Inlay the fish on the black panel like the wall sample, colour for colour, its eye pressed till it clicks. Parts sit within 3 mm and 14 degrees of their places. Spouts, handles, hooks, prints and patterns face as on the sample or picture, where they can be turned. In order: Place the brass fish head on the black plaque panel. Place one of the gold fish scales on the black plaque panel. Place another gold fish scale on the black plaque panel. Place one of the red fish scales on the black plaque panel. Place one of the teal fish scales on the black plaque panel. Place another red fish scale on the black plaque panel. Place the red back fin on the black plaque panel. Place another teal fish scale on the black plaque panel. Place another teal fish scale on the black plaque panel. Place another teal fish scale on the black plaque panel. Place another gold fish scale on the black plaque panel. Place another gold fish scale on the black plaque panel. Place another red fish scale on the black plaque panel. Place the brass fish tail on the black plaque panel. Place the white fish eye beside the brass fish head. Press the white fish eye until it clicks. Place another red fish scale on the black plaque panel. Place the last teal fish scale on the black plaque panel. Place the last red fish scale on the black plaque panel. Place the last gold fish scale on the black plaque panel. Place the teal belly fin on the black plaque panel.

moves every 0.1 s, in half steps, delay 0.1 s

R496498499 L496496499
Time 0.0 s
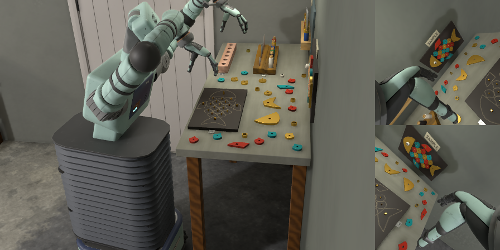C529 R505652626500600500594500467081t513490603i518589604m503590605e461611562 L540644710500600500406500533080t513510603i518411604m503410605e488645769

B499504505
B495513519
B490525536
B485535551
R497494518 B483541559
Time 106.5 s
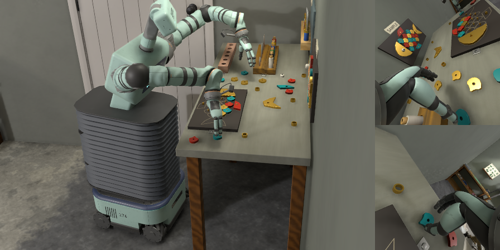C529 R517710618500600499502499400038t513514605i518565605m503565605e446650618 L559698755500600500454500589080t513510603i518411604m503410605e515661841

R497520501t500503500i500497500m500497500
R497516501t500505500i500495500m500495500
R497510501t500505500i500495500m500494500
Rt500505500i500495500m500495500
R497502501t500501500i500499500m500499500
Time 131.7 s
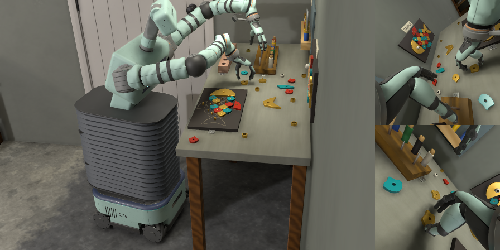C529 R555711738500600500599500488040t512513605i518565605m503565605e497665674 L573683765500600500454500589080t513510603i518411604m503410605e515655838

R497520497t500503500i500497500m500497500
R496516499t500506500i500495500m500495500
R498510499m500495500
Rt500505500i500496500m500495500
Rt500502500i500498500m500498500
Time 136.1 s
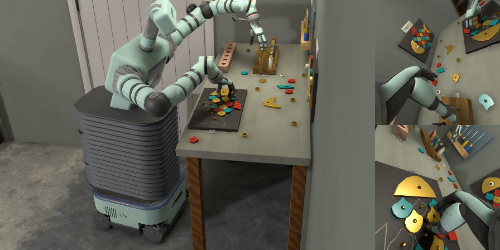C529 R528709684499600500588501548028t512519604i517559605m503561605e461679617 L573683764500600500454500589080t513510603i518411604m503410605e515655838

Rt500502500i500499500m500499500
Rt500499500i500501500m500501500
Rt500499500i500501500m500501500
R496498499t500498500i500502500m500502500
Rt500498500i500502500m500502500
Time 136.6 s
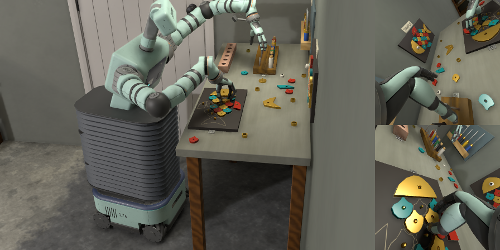C529 R528710684499600500588501548031t512517604i517560605m503562605e461679617 L573683764500600500454500589080t513510603i518411604m503410605e515655838

Ri500502500
Rm500502500
R500496500i500501500
R500492500
R498486499t501499500
R504476500501502498500i500501500
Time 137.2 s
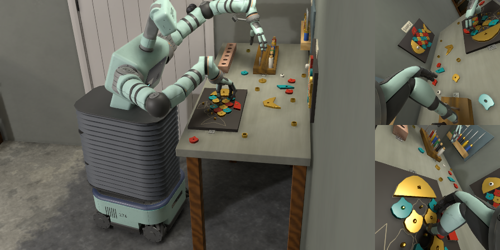C529 R528709684499600500588501548035t511516604i517563605m503564605e461679617 L573683764500600500454500589080t513510603i518411604m503410605e515655838

R515470500501506498500t501497500i500503500m501502500
R530474501496510499500t501492500i500509500m501508500
R548482499491514496500t500492500
R567490499490520494500t500494500m500505500
R582494500490524494500
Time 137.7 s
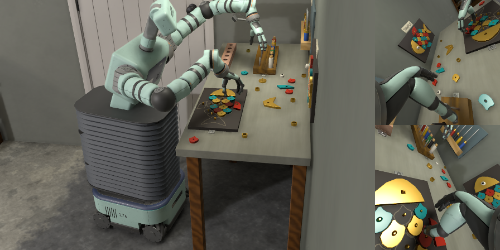C529 R538703684501600496592500540050t513508604i517571605m504571605e466675621 L573683764500600500454500589080t513510603i518411604m503410605e515655838

R588496500489526496500
R589498498489526496500
R589500498489526496500
R585502497491526494500
R572514498495522496500
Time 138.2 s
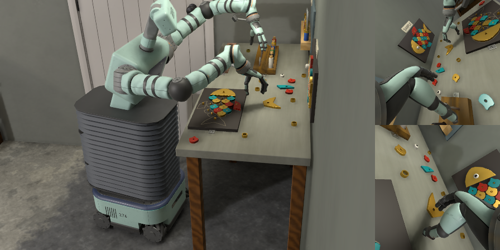C529 R565704683501599486599501514053t512507604i517572605m504572605e484673639 L573683765500600500454500589080t513510603i518411604m503410605e515655838

R557528497497518497500
R537526498499512497500
R520516497499508497500
R507506498
hold
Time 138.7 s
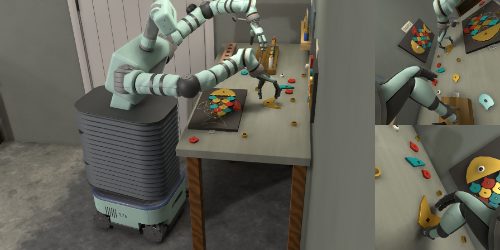C529 R575709683500599484600500504053t512507604i517572605m504572605e489675647 L573683764500600500454500589080t513510603i518411604m503410605e515655838

hold
hold
hold
R497506497
R496514494
R496518494
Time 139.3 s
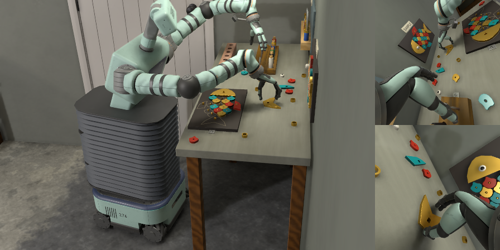C529 R575711683501599484600500504053t512507604i517572605m504572605e490676647 L573683765500600500454500589080t513510603i518411604m503410605e515655838

R498518495t500504500i500496500m500497500
R498516495t500506500i500494500m500492500
R497512497t500506500m500490500
R496506499t500505500i500495500m500495500
Rt500499500i500495501m500501500
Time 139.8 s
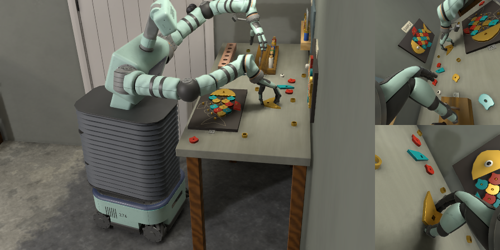C529 R575715682501599484600500504043t513511604i517568605m504565606e489679646 L573683765500600500454500589080t513510603i518411604m503410605e515655838

Rm500501500
Ri501495500
Ri501495500
Ri501495500
hold
R496502499
R496496499t501506500i500496499m500498499
R496488500t501515498i500490498m500494498
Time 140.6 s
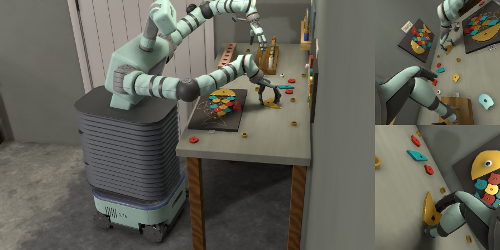C529 R575715681502599484600499504044t512510604i518566606m504566606e489679646 L573683764500600500454500589080t513510603i518411604m503410605e515655838

R496476500t502524495i500485497m500491498
R496464500t502525494i500485497
R493460497500502500500t501525494i500485497m500490498
R490462494500508500500t499491502i500506501m500502501
R483462489500514500500
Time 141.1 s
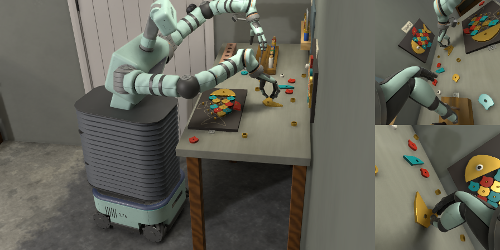C529 R574708681501599484600500502006t514535600i518550603m504557603e489676646 L573683765500600500454500589080t513510603i518411604m503410605e515655838

R480470490500516500500
R485484494
hold
hold
R488496491500498500500t500498500i500501500m500501500
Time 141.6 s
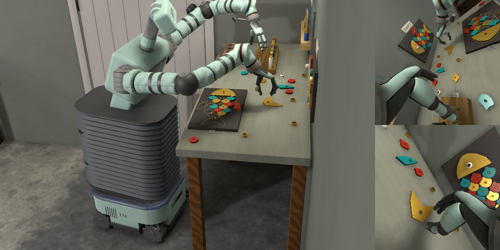C529 R571704680499599484600500494031t513518604i518561605m504561605e488672645 L573683764500600500454500589080t513510603i518411604m503410605e515655838

R477496482500496500500t500496500i500504500m500504500
R460496469500494500500
R446496457500490500500
R432496443504486500500
R421496434508484501500
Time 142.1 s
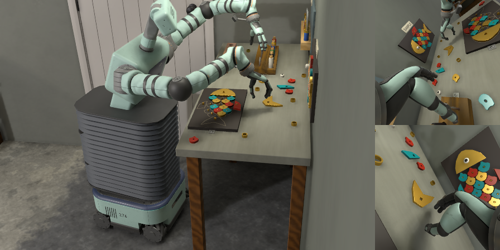C529 R562703672501599484600499501039t512514604i518565605m504565605e482672636 L573683764500600500454500589080t513510603i518411604m503410605e515655838

R418496431508482501500
R418498431507482503500
R417498433507482503500
R417496433507482503500
R418496431507482503500
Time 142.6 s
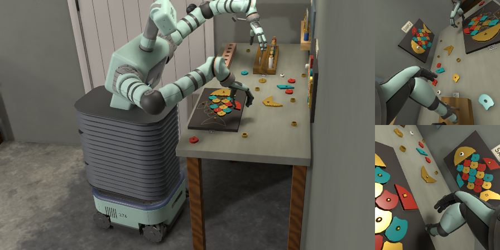C529 R540703654503600491599499517039t512514604i518565605m504565605e457675616 L573683764500600500454500589080t513510603i518411604m503410605e515655838

R419498432509480504500
R419498432509480504500
R418496431507482503500
R419496432505482504500
R419496432505482504500
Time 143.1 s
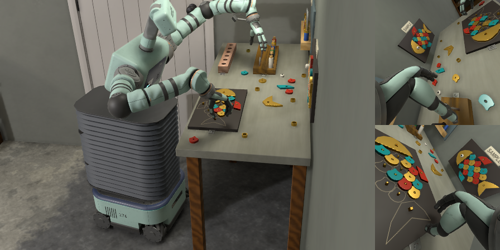C529 R518703635501600498594499534039t512514604i518565605m504565605e429672608 L573683764500600500454500589080t513510603i518411604m503410605e515655838

R419496432504482501500
R421500434502482501500
R427514439500486500500
R438528450499488502500
R456526465499492502500
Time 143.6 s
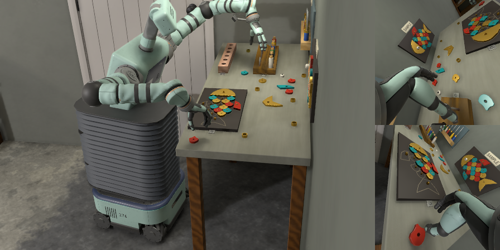C529 R496707617501600500587500550039t512514604i518565605m504565605e404660613 L573683764500600500454500589080t513510603i518411604m503410605e515655838

R474518479500496500500
R487508490
hold
hold
hold
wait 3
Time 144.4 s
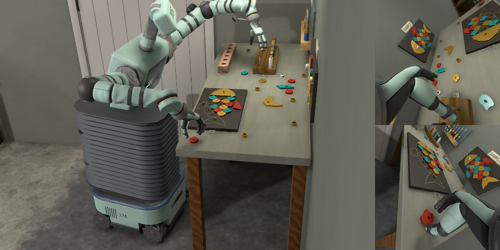C529 R493710614500600500586500551039t512514604i518565605m504565605e402658615 L573683764500600500454500589080t513510603i518411604m503410605e515655838

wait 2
R499504504499498502500
R500514506
R499518504
R497518503t500503500i500498500m500498500
R497516501t500505500i500495500m500496500
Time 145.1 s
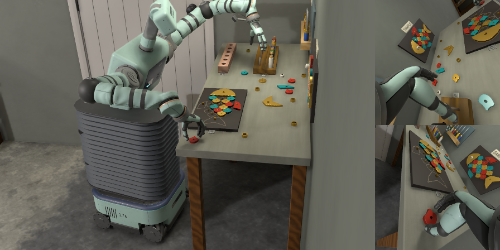C529 R493713615500600500585500552039t512514604i518565605m504565605e403659614 L573683764500600500454500589080t513510603i518411604m503410605e515655838

R497512501m500496500
Rt500504500i500496500m500496500
Rt500499500i500496500m500496500
Rt501500500i500501500m500500501
R498500499t501505500i500499500m500499500
Rt501510498i500497499m500499499
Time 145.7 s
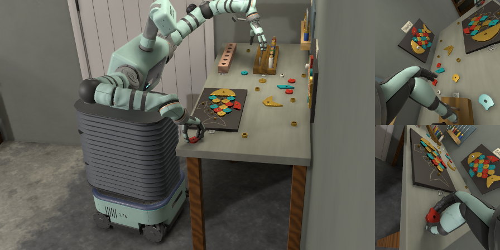C529 R493715615500600500585500552031t513517604i518560605m504561605e403659614 L573683764500600500454500589080t513510603i518411604m503410605e515655838

Ri500496499
Rt500509498i500495499m500496499
hold
R497492501
R497484501
R497474501
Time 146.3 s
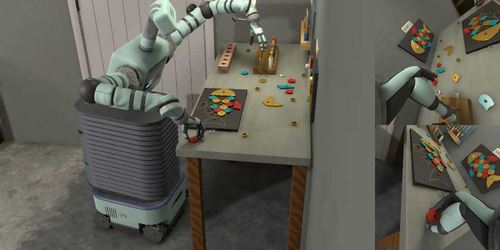C529 R493715615499600500586500552029t513519604i518559605m504561605e403659614 L573683764500600500454500589080t513510603i518411604m503410605e515655838

R499468502
R501462509
R506460517
R513460533
R519464550
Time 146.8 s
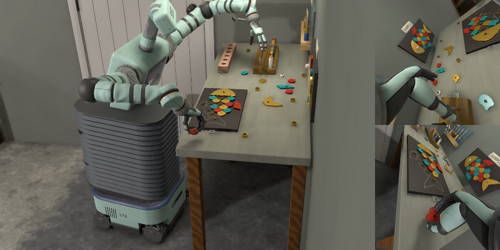C529 R494706618500600500586501552029t513519604i518559605m504561605e403658614 L573683764500600500454500589080t513510603i518411604m503410605e515655838

R527478569500502500500
R534490582
R536496587e553534480
R536498587501502498500e560532483
R536496589e569538484
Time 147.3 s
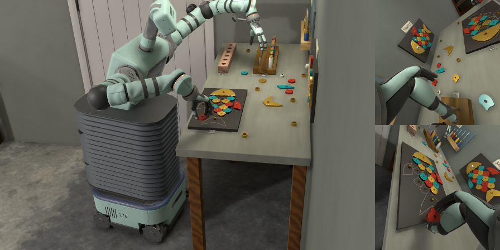C529 R503703638499600499586501551029t513519604i518559605m504561605e411664610 L573683764500600500454500589080t513510603i518411604m503410605e515655838

R535498587
R529506574
R521514556502502501500
R513516537
R506512524501500498500
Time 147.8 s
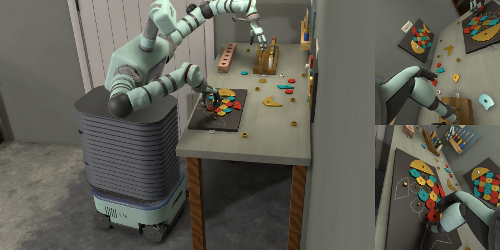C529 R512705657499600500587501549029t513519604i518559605m504561605e429673608 L573683764500600500454500589080t513510603i518411604m503410605e515655838

R502504512
hold
R498498499
hold
hold
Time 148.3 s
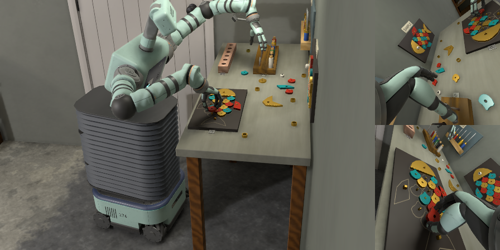C529 R512707659500600500587500549029t513519604i518559605m504561605e432674608 L573683764500600500454500589080t513510603i518411604m503410605e515655838

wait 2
R498502499
R497508497
R496508499
R497504501t499508499
R497502501
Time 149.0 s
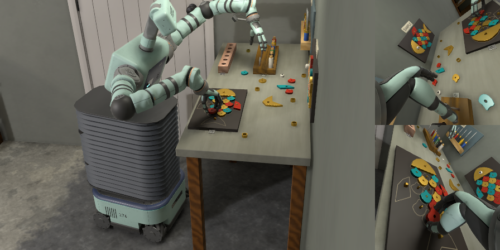C529 R512709659500600500587500549029t513519604i518559605m504561605e431675608 L573683764500600500454500589080t513510603i518411604m503410605e515655838

Rt499506499i500497499m500497499
R498498499t501502500i500499500m500499500
Rt501500500i500501500m500501500
Rt501499500i500502500m500501500
Rt500498500i500502500m500502500
